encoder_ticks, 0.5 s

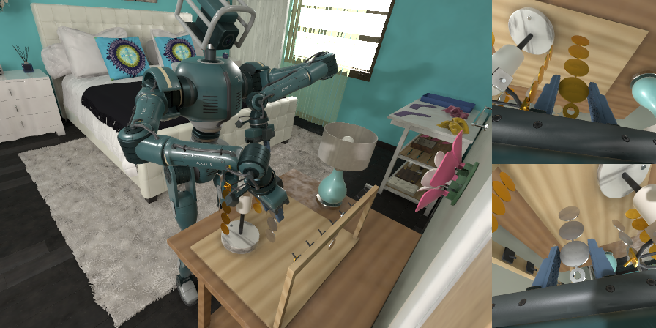R joints 83 35 -77 71 103 -81 -54, 571 -141 280, 1 44 -90, -100 3 1, 41. L joints 115 18 -109 129 86 -73 117, 335 37 276, 30 2 -95, -10 99 -1, 41. Torso joints 490. Base. Camera 923 -577 750, -64 58 -51, 63 77 9
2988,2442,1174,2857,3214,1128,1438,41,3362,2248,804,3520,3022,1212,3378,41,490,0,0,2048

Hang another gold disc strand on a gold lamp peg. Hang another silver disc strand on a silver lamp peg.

2989,2440,1175,2803,3270,947,1029,35,3339,2002,892,3401,3087,1173,3503,35,490,0,0,2048
